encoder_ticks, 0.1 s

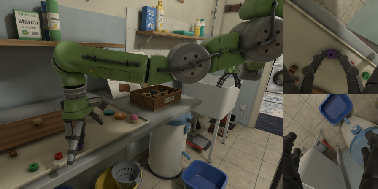R joints 62 19 2 95 114 156 5, 291 -583 62, 0 0 -100, 68 73 0, 126, tips 18 -74 147, 18 74 147, -18 74 147, -18 -74 147. L joints 41 1 56 38 135 125 40, 418 493 31, -7 -5 -100, -57 82 0, 126, tips 18 103 129, 18 -103 128, -18 -16 154, -18 18 155. Torso joints 812. Base. Camera 7 698 331, 63 -71 -31, -74 -67 5
2748,2264,2071,3124,3341,3817,2107,126,18,-74,147,18,74,147,-18,74,147,-18,-74,147,2514,2055,2691,2485,3589,3472,2501,126,18,103,129,18,-103,128,-18,-16,154,-18,18,155,812,0,0,2048

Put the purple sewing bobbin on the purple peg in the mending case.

2748,2266,2068,3126,3338,3821,2104,126,18,-74,147,18,74,147,-18,74,147,-18,-74,147,2514,2040,2746,2466,3566,3509,2477,126,18,103,129,18,-103,128,-18,-15,154,-18,17,155,811,0,0,2048
